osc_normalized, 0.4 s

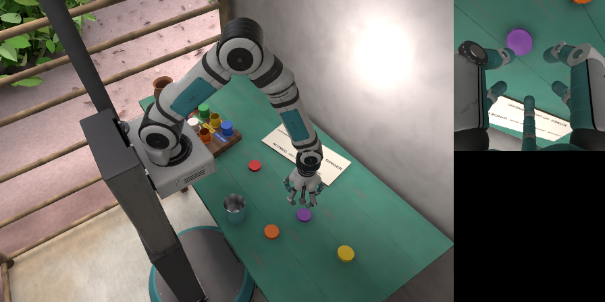R 416 -256 121, 0 1 -100, 16 99 1, 69, tips 0 -43 146, 40 -13 147, 25 34 146, -25 34 147, -40 -13 147. Base. Camera -66 -694 1123, 28 59 -76, 86 -51 -9

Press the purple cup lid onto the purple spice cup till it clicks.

[0.007, -0.154, -0.247, 0.003, 0.000, 0.000, 0.12, 0.000, 0.000, 0.000, 0.000, 0.000, 0.000, 0.000, 0.000, 0.000, 0.000, 0.000, 0.000, 0.000, 0.000, 0.000, 0.000, 0.000, 0.000]
